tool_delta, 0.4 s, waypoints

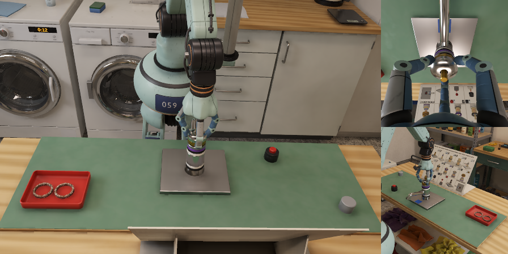R 51 614 743, 0 100 1, 88 1 -48, 45, tips 0 -31 146, 25 16 146, -26 16 146. Base. Camera 764, 3 62 79, 100 -5 0

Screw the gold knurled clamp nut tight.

R501499500500500602486t500516494i483489493m518487492 B500501500
